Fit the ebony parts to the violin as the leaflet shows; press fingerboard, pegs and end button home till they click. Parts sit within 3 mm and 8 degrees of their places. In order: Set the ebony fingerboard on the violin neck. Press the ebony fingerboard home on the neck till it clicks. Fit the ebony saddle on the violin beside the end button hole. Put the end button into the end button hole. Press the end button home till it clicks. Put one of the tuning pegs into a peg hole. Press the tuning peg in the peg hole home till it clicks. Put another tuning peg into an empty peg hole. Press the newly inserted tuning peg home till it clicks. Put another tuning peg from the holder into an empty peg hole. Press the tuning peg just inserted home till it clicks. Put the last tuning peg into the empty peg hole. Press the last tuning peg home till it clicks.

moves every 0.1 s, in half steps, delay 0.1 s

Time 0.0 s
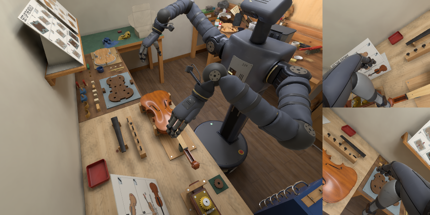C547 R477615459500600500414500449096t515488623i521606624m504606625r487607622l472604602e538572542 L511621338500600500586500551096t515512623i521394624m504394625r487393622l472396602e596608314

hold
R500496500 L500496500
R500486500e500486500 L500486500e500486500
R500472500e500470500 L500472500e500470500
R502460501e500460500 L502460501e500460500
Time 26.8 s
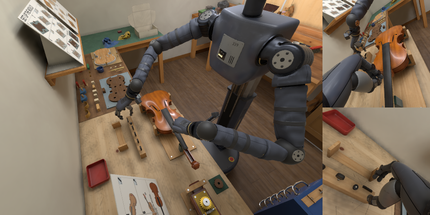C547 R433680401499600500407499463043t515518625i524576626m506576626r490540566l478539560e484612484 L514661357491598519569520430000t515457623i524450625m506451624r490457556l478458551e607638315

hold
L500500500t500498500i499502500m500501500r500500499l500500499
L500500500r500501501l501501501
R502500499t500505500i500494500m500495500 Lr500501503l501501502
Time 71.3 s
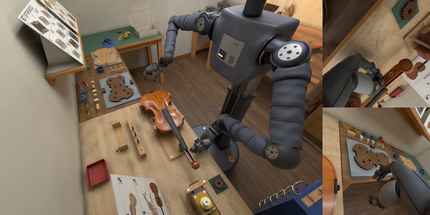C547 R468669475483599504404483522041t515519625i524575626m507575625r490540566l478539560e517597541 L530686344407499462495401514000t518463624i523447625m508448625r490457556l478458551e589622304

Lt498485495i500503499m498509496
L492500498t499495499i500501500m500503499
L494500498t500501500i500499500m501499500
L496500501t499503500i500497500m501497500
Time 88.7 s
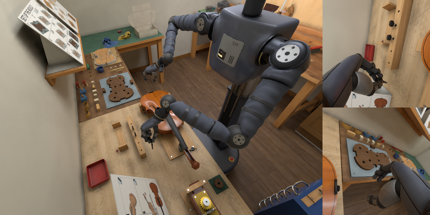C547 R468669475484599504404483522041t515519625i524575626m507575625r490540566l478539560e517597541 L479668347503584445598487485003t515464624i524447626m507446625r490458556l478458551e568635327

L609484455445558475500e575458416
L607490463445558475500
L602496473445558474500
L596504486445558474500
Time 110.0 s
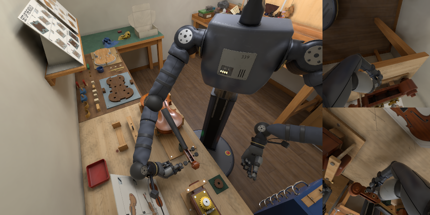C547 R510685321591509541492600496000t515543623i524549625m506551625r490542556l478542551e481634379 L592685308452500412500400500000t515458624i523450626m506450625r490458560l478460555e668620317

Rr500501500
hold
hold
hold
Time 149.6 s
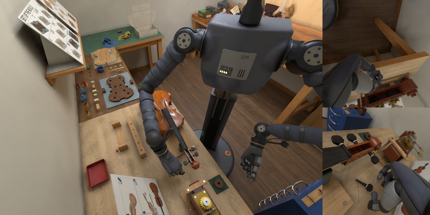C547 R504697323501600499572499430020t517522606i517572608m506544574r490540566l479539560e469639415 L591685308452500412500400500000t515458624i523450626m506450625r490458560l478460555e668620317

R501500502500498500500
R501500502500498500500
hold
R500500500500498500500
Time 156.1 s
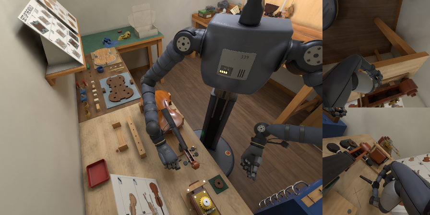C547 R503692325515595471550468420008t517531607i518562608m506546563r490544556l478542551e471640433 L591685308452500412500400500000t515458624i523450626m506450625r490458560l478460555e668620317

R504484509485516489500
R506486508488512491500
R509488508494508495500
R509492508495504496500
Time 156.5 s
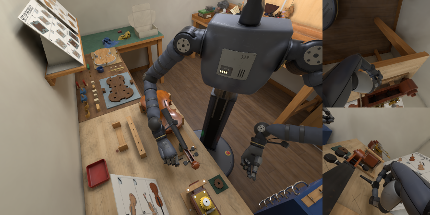C547 R504688326518590459538456419008t518531607i518562608m506546563r490544556l478542551e473641441 L592685308452500412500400500000t515458624i523450626m506450625r490458560l478460555e668620317

R509494506496502498500
R506496505499502498500
hold
hold
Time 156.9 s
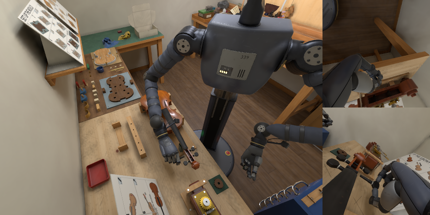C547 R506687327519588457536453419008t518531607i518562608m506546563r490544556l478542551e474641443 L591685308452500412500400500000t515458624i523450626m506450625r490458560l478460555e668620317

hold
R503500500
R504500502
R505498504
R507498502
R507500502
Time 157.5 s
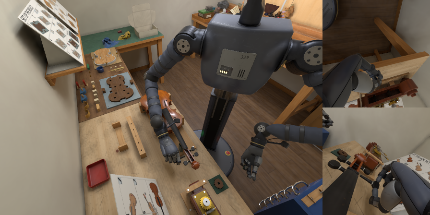C547 R506687328519588457536453419008t518531607i518562608m506546563r490544556l478542551e475641444 L591685308452500412500400500000t515458624i523450626m506450625r490458560l478460555e668620317

R505500504
R505500504
hold
hold
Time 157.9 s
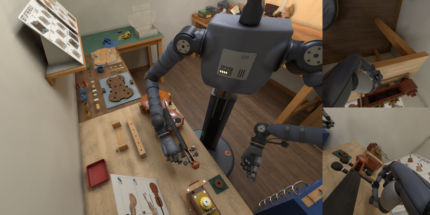C547 R508687328519588457536453419008t518531607i518562608m506546563r490544556l478542551e476641445 L591685308452500412500400500000t515458624i523450626m506450625r490458560l478460555e668620317

hold
R503500500
hold
R504498502
R504498502
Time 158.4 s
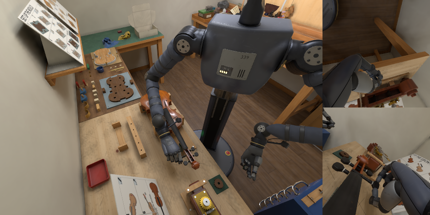C547 R508687329519588457536453419008t518531607i518562608m506546563r490544556l478542551e476642445 L591685308452500412500400500000t515458624i523450626m506450625r490458560l478460555e668620317

R504500502
hold
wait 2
R503500500t500505498i502493497
hold
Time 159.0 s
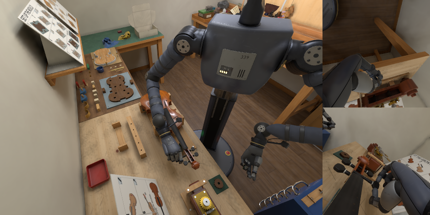C547 R509687329519588457536453419008t518531607i518562608m506546563r490544556l478542551e477642445 L591685308452500412500400500000t515458624i523450626m506450625r490458560l478460555e668620317

R504500502
R505500504
R505500504
R505500504
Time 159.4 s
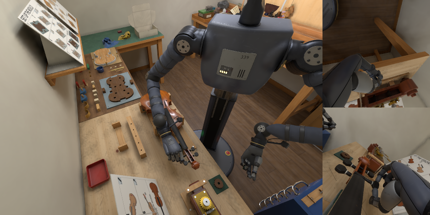C547 R510687329519588457536453419008t518531607i519562608m506546563r490544556l478542551e477642445 L591685308452500412500400500000t515458624i523450626m506450625r490458560l478460555e668620317

R505500504
R505502504t500506497i500492496
Rt501507496i501490495
R504500502t501509496
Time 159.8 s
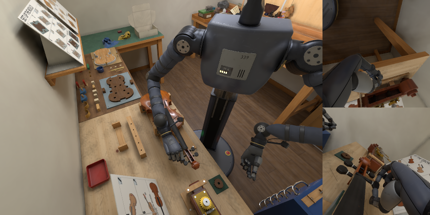C547 R510687329519588457535453419008t517531607i519562608m506546563r490544556l478542551e478642446 L591685308452500412500400500000t515458624i523450626m506450625r490458560l478460555e668620317

Rt501510495i502488494
Rt501512495i502487493
Rt502513494i503486492
R504500502
hold
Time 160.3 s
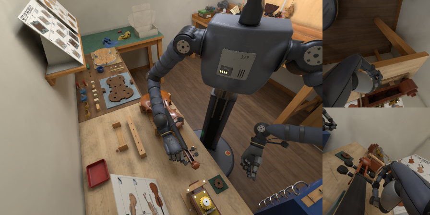C547 R511687330519588457536453419008t517531607i518562608m506546563r490544556l478542551e478642446 L591685308452500412500400500000t515458624i523450626m506450625r490458560l478460555e668620317

R507500502
R508500504
R509500506
hold
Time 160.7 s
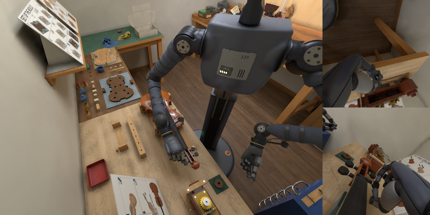C547 R511687330519588457535453419008t517531607i519562608m506546563r490544556l478542551e478643446 L591685308452500412500400500000t515458624i523450626m506450625r490458560l478460555e668620317

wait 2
Rt501509496i501489494
Rt501505497i500493496
hold
R501500502t501506497i501492496
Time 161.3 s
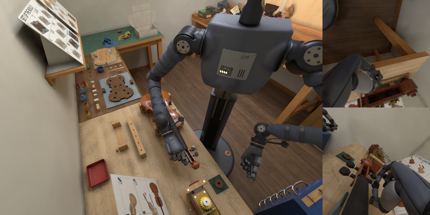C547 R512687330519588457536453419008t517531607i519562608m506546563r490544556l478542551e479643446 L591685308452500412500400500000t515458624i523450626m506450625r490458560l478460555e668620317

R504500502
Rt501505498i501493497
Rt501507497i501491496
R504500502t501508496i502490495
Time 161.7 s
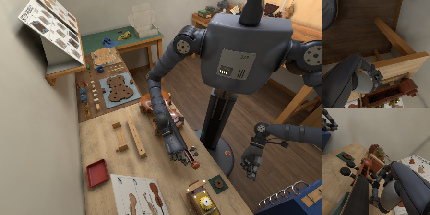C547 R512687330519588457536453419008t517531607i518562608m506546563r490544556l478542551e479643446 L591685308452500412500400500000t515458624i523450626m506450625r490458560l478460555e668620317

Rt501510495i502489494
Rt502511495i503487494
Rt502512494i503486493
Rt501510495i502489494
R503500500t500504499i500496498
Rt499499500i499501500
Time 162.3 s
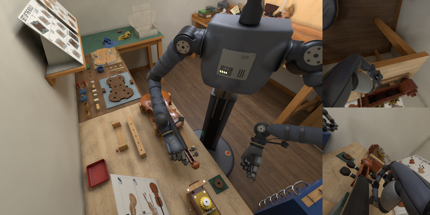C547 R512687330519588457536453419008t517531607i519562608m506546563r490544556l478542551e479643446 L591685308452500412500400500000t515458624i523450626m506450625r490458560l478460555e668620317

R500500500t500498500i499502500
Rt500496500i499503500
Rt500496500i499504499
hold
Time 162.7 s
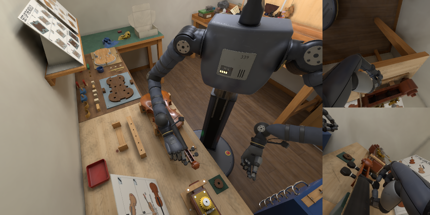C547 R512687330519588457536453419011t517529607i518564608m506546563r490544556l478542551e479643446 L591685308452500412500400500000t515458624i523450626m506450625r490458560l478460555e668620317

R496500498t500499500m500499505r500500503l500500502
R489500495m500499506r500498506l501498505
R484500492m500500506r500498504l500499503
R480498490m500500506r500498505l501498505
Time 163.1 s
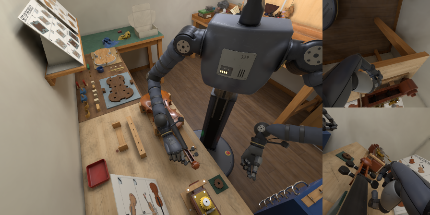C547 R511687330519588457536453419015t517526607i517567607m506544568r490542560l479541554e478643446 L592685308452500412500400500000t515458624i523450626m506450625r490458560l478460555e668620317

R475498489m500499505r500498503l500499504
R475500489m500499504r500498504
R478500491r500500502
R482500493m500500501r500500502l500500501
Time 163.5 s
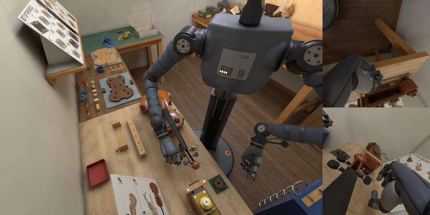C547 R505687327519588457536453419014t517526607i517568608m506544573r490540565l478539559e474641443 L591685308452500412500400500000t515458624i523450626m506450625r490458560l478460555e668620317

Rm500500501
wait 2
R500500500
hold
Rt500500501i500501503m500500501
Rt501494509i499509511m499501512
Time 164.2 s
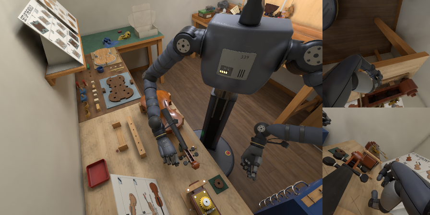C547 R504687327519588457536453419014t517526607i517568608m506544574r490540566l478539559e473640442 L591685308452500412500400500000t515458624i523450626m506450625r490458560l478460555e668620317

Rt502481516i501522517m499511532
Rt501469515i505532513m499539546
Rt498470508m500559538
Rt498479501m501546519
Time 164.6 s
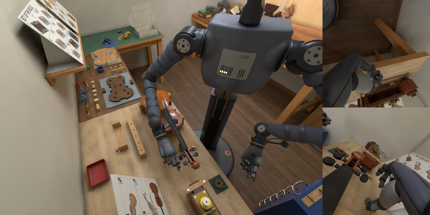C547 R504687327519588457536453419062t519502624i519596625m505564616r490540566l478539559e473640442 L591685308452500412500400500000t515458624i523450626m506450625r490458560l478460555e668620317

Rt497490499i503506499m501528503
Rm501511499
hold
Rt499508501i501493501m500495500
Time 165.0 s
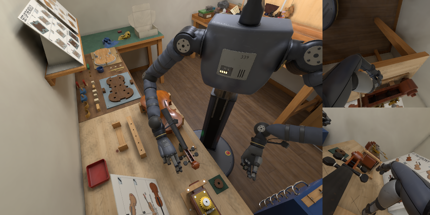C547 R504687327519588457536453419096t515488623i523606624m506604625r490540566l478539559e473640442 L591685308452500412500400500000t515458624i523450626m506450625r490458560l478460555e668620317

R500500500505502496500t500517501i500484501m500487500
R499498498511504495500t500516501
R498496497517506490500t500513500i500489500m500488500
R499496498527508485500t500514500i500488500m500488500
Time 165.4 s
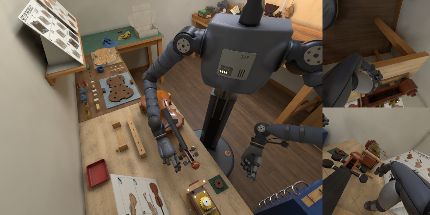C547 R504687327521590462532457416073t515504624i523590625m506593625r490540566l478539559e473640442 L591685308452500412500400500000t515458624i523450626m506450625r490458560l478460555e668620317

R496496498530510483500t500515500i500488500m500488500
R495496496531512482500t500514500i500488500m500488500
R498496497534510482500t500510500i500488500m500488500
R498496497534510482500t500509500i500488500m500488500
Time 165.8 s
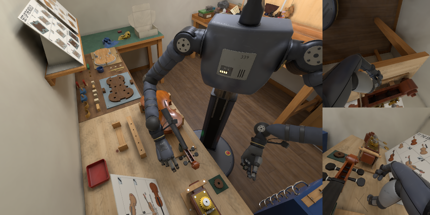C547 R504686327531593481520474406043t515520624i524576625m506578625r490540566l478539559e474642438 L591685308452500412500400500000t515458624i523450626m506450625r490458560l478460555e668620317

R495496496531510482500t500509500i500489500m500488500
R495496496531510482500t500504500i500494500m500495500
R496496498533512481500t500503500i500496500m500495500
R496498498533512481500m500499500
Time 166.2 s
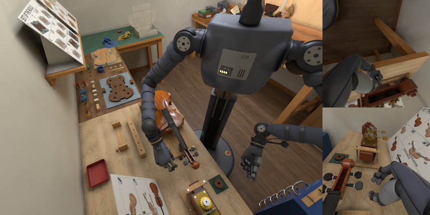C547 R503685327544590501510496401023t515528624i524565626m506567625r490540566l478539559e472642430 L591685308452500412500400500000t515458624i523450626m506450625r490458560l478460555e668620317

R496498498531510482500t501509498i499495499m500495499r500500499l501500499
R496498498533510484500t500503499i500498499m500498499r499500500l501500500
R497498500534510482500t501512497i499494498m500494498r500501498l501500499
R496498498531510482500t499497501i501503501m500500501r500500501l500500501
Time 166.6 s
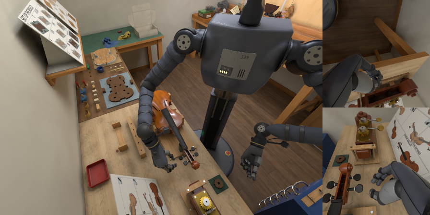C547 R503685327558580518503520402013t516533623i523561625m506563624r490540565l479539559e471641423 L591685308452500412500400500000t515458624i523450626m506450625r490458560l478460555e668620317

R496500498531510482500
R499502498533510481500i501504501r500500501
R502502499533510481500
R503504500531510482500
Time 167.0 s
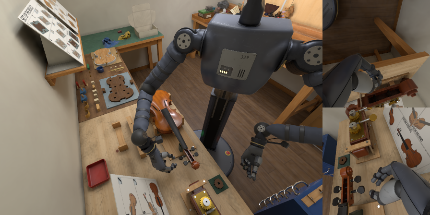C547 R503684327571563531500543410017t515531624i524563625m506563626r490540566l479539560e471641415 L591685308452500412500400500000t515458624i523450626m506450625r490458560l478460555e668620317

R503504500533510484500
R503506500533510484500
R504506502531510482500
R504506502531510482500
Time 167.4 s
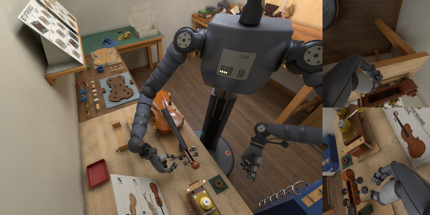C547 R504685328581544538501564423017t515530624i524563625m506563626r490540566l479539560e472641408 L591685308452500412500400500000t515458624i523450626m506450625r490458560l478460555e668620317

R504504502531510482500
R504506502531510482500
R504506502530510483500
R502506503528510484500
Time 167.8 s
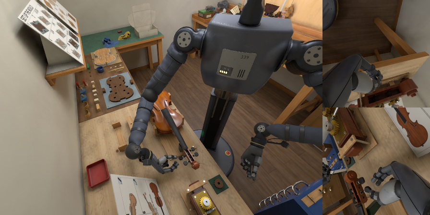C547 R505685328589522539507580440017t515530624i524563625m506563626r490540566l479539560e474641403 L591685308452500412500400500000t515458624i523450626m506450625r490458560l478460555e668620317

R504504502522506489500
R503502500514504492500
R501500502508502497500
hold
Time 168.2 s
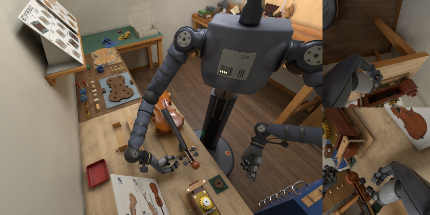C547 R506685329593508537511587453017t515530624i524563625m506563626r490540566l479539560e476641399 L591685308452500412500400500000t515458624i523450626m506450625r490458560l478460555e668620317

R500500500500500500500
hold
hold
R501500502501500502500
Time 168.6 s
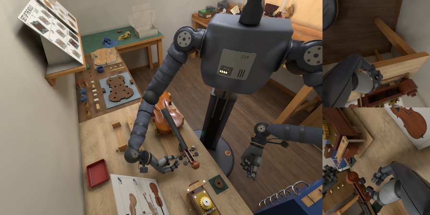C547 R506685329593508537511588453017t515530624i524563625m506563626r490540566l479539560e476641399 L591685308452500412500400500000t515458624i523450626m506450625r490458560l478460555e668620317

R505502504504500502500
R512502506
R516500508503500500500
R516500508503500500500
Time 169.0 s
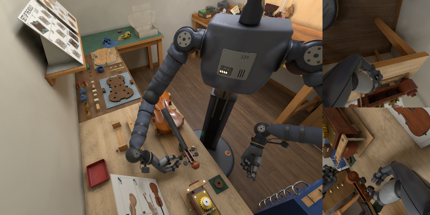C547 R508685330592508537511589455017t515530624i524563625m506563626r490540566l479539560e476641399 L591685308452500412500400500000t515458624i523450626m506450625r490458560l478460555e668620317

R518500507
R515500507
R510500507
hold
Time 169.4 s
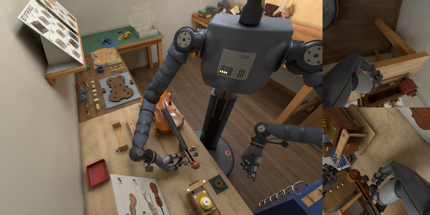C547 R511686331592508537510589456017t515530624i524563625m506563626r490540566l479539560e477643402 L592685308452500412500400500000t515458624i523450626m506450625r490458560l478460555e668620317

hold
hold
Rt500505500i500495500m500495500
hold
Rt500505500i500495500m500494500
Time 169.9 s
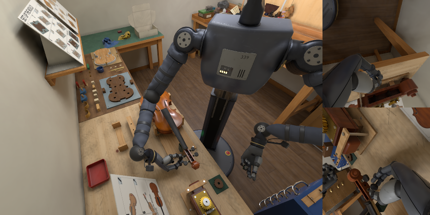C547 R511685331592508537510589456013t515532624i524561625m506561626r490540566l479539560e477643402 L591685308452500412500400500000t515458624i523450626m506450625r490458560l478460555e668620317

Rt500505500i500495500m500494500
Rt500504500i500495500m500494500
Rt500499500i500495500m500499499
Rt501504498i499498499m500497498
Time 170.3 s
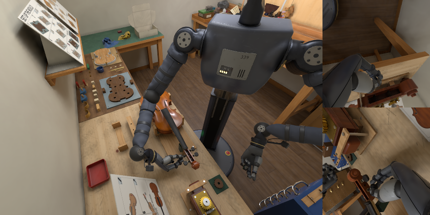C547 R511685331592508537510589456005t515535625i524556626m506555627r490540566l479539560e477643402 L591685308452500412500400500000t515458624i523450626m506450625r490458560l478460555e668620317

Rt501512496i499496498m500495497r500500498l500500498
Rt502519494i498494497m500492497r500500497
Rt502519493i498493497m499492496l501500497
Rt502517494i498492497m499491496r500500497
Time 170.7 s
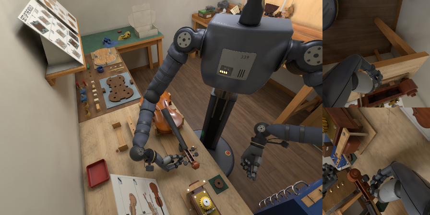C547 R511685331592508537510589456003t515537624i524555625m507555626r490540564l478539558e477643402 L592685308452500412500400500000t515458624i523450626m506450625r490458560l478460555e668620317

Rr500500497l501501497
hold
Rr500500497l500500498
R502500499504500502500l500500498
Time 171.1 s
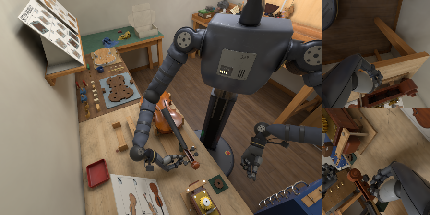C547 R511685331592508537510589456003t515537624i524555625m506555626r490540561l479540555e477643402 L591685308452500412500400500000t515458624i523450626m506450625r490458560l478460555e668620317

R502500499509500506500r500501497l500500498
R500500500516500508500
R500500500523500511500r500501498l500501498
R502500499528500514500
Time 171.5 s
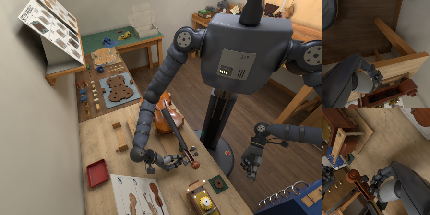C547 R511686331592508538506593464003t515537624i524555625m506555626r490541558l479540553e477642401 L591685308452500412500400500000t515458624i523450626m506450625r490458560l478460555e668620317

R502500499529500513500r499501499
R501500502529500513500
R501498502529500513500
R502500499525500514500r500501499l500501499
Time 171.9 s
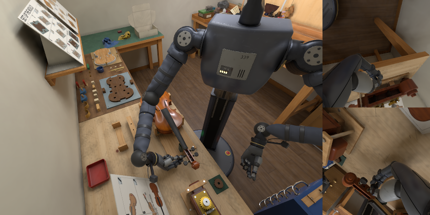C547 R511686331591508540497599486003t515537624i524555625m506555626r490542557l478541552e476640395 L591685308452500412500400500000t515458624i523450626m506450625r490458560l478460555e668620317

R502500499520500510500
R503500500512500506500
R501500502
hold
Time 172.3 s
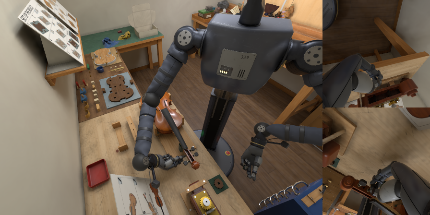C547 R511686331591509541490600499003t515537624i524555625m506555626r490542556l478542551e477638391 L591685308452500412500400500000t515458624i523450626m506450625r490458560l478460555e668620317

hold
hold
R502500499495500496500
R500500500488500494500
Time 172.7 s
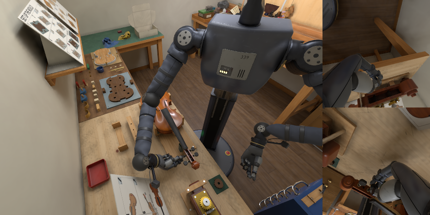C547 R511685331591509541491600499003t515537624i524555625m506555626r490542556l478542551e477638391 L591685308452500412500400500000t515458624i523450626m506450625r490458560l478460555e668620317

R501500502489500495500
hold
hold
Rt501513496i499494498m500494497
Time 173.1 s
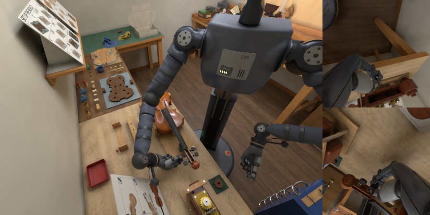C547 R511686331591509540494600493003t515537624i524556625m506555626r490542556l478542551e477639392 L591685308452500412500400500000t515458624i523450626m506450625r490458560l478460555e668620317

Rt500504499i500498499m500498499
Rt500499500i500501500m500501500
Rt500498500i500502500m500502500
Rt500497500i500503500m500503500
R500500500t500496500i500504500m500504500
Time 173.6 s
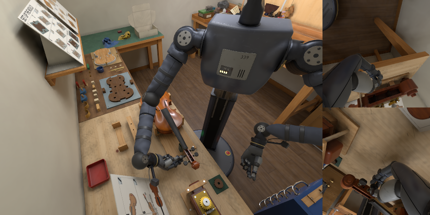C547 R511686331591509540494600493006t515535624i524557626m506556626r490542556l478542551e477639392 L591685308452500412500400500000t515458624i523450626m506450625r490458560l478460555e668620317

Rt500495500i500506500m500507500r500500503l500498503
Rt500497500m500505500r500499504l500499503
Rr500498507l501498506
Rr500500504l501499503
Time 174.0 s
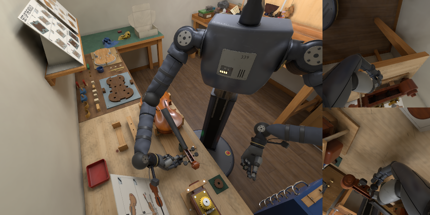C547 R512686331591509540494600493017t515531624i524563625m506563626r490542558l478541553e477639392 L592685308452500412500400500000t515458624i523450626m506450625r490458560l478460555e668620317

Rr500500504
Rr500500502l500500502
Rr500500502
R496500498r500500502
